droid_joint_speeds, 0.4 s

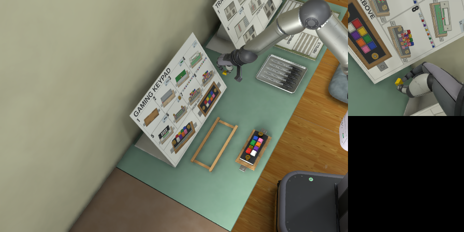R joints 140 12 -8 105 74 16 -77, 535 -304 74, -6 -17 -98, 94 -35 0, 3, tips 13 29 104, 13 51 105, 6 38 53, -9 36 47. Torso joints 746. Base. Camera 462 664 1312, 17 -50 -85, -98 -16 -10

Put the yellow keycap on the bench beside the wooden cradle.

[0.22, -0.17, 0.44, 0.64, -0.19, 0.51, 0.63, 1.00, 0.000, 0.000, 0.000, 0.000, 0.000, 0.000, 0.000, 0.000, 0.000, 0.000, 0.000, 0.000, 0.000, 0.000, 0.000, 0.000]
